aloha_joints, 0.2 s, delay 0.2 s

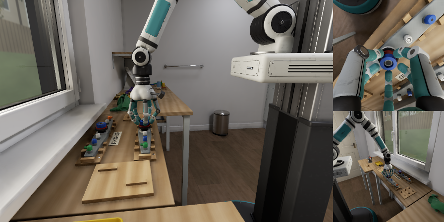R joints -4 41 113 0 26 2, 535 34 75, 0 0 -100, 100 4 0, 43, tips 0 -29 147, 28 -9 147, 17 24 147, -17 24 147, -28 -9 146. Torso joints 768. Base. Camera 381 732 300, 8 -96 -25, -100 -9 0
[-0.070, 0.724, 1.964, -0.005, 0.455, 0.035, 0.27, 0.000, -0.029, 0.147, 0.028, -0.009, 0.147, 0.017, 0.024, 0.147, -0.017, 0.024, 0.147, -0.028, -0.009, 0.146, 0.768, 0.000, 0.000, 0.000]

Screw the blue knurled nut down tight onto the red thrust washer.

[-0.070, 0.724, 1.964, -0.007, 0.454, -0.818, 0.27, 0.000, -0.030, 0.147, 0.028, -0.009, 0.147, 0.018, 0.024, 0.147, -0.018, 0.025, 0.147, -0.028, -0.009, 0.146, 0.768, 0.000, 0.000, 0.000]
